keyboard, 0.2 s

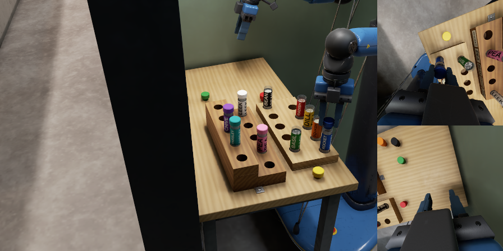R 141 658 1442, -29 96 -2, -8 0 100, 44. L 334 698 919, -4 99 -11, -95 0 32, 29. Base. Camera 832, -5 60 80, 100 8 0

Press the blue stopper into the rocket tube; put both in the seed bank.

L> a1 f2 x9
